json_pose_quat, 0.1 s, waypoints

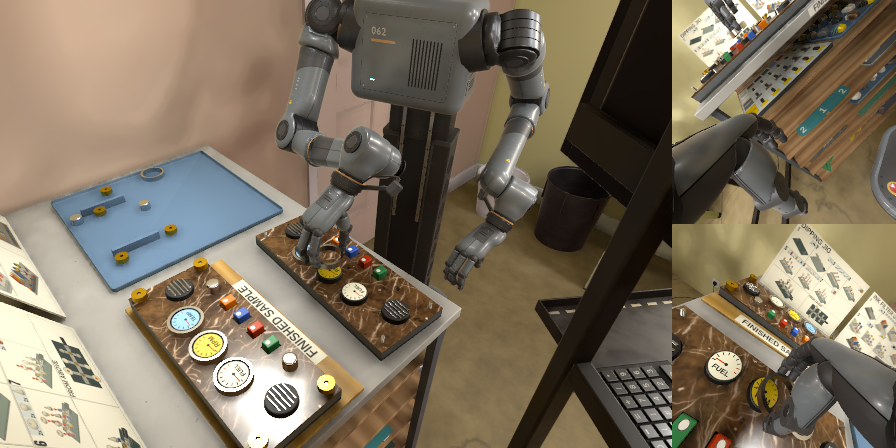R 537 6 956, 0 -1 -100, 91 -42 1, 55, tips 16 4 123, 26 75 125, 6 76 125, -13 42 57. L 252 251 782, 0 0 -100, -87 50 0, 80, tips 17 2 123, 28 -94 124, 6 -95 125, -17 -96 121. Base. Camera 1131 313 1533, -72 -35 -60, -44 90 1
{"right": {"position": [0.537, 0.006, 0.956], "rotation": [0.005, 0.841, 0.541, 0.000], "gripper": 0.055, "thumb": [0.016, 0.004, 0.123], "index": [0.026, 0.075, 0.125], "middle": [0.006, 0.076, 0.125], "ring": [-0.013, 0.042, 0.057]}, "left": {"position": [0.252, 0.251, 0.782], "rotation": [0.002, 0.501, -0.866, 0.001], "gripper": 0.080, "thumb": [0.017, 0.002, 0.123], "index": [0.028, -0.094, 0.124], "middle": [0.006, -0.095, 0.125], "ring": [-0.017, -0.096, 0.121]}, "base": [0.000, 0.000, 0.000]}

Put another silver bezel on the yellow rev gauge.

{"right": {"position": [0.537, 0.023, 0.947], "rotation": [0.003, 0.841, 0.541, 0.002], "gripper": 0.041, "thumb": [0.017, 0.024, 0.123], "index": [0.025, 0.066, 0.123], "middle": [0.006, 0.066, 0.122]}, "left": {"position": [0.251, 0.251, 0.783], "thumb": [0.017, 0.002, 0.124], "ring": [-0.016, -0.095, 0.121]}, "base": [0.000, 0.000, 0.001]}
